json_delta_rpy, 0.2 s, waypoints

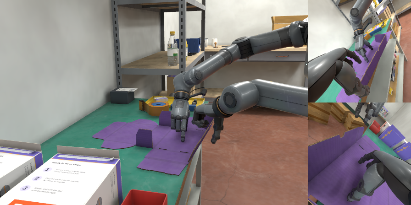R 573 34 776, 1 0 -100, 0 100 0, 62, tips 17 -6 123, 29 100 124, 6 44 74, -13 41 66. L 461 205 859, 21 -21 -96, -67 68 -30, 46, tips 17 -4 122, 27 -89 124, 6 -44 75, -13 -40 67. Base. Camera 365 1070 1199, 29 -92 -27, -96 -29 -3

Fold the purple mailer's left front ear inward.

{"right": {"position": {"x": -3.9, "y": -1.4, "z": -14.6}, "rotation": {"roll": -1.9, "pitch": 0.5, "yaw": 0.8}, "grip": 0.62, "thumb": {"thumb_x": 0.3, "thumb_y": 1.7, "thumb_z": 0.5}, "index": {"index_x": 0.0, "index_y": -2.2, "index_z": 0.6}, "middle": {"middle_x": 0.0, "middle_y": 0.0, "middle_z": -0.8}, "ring": {"ring_x": 0.0, "ring_y": 0.0, "ring_z": 0.1}}, "left": {"position": {"x": 27.8, "y": 3.2, "z": -41.9}, "rotation": {"roll": -0.2, "pitch": 0.3, "yaw": -4.2}, "thumb": {"thumb_x": -0.2, "thumb_y": 0.4, "thumb_z": -0.1}, "index": {"index_x": -0.2, "index_y": 0.2, "index_z": -0.4}, "middle": {"middle_x": 0.0, "middle_y": 0.0, "middle_z": 0.4}, "ring": {"ring_x": 0.0, "ring_y": 0.7, "ring_z": -0.5}}}
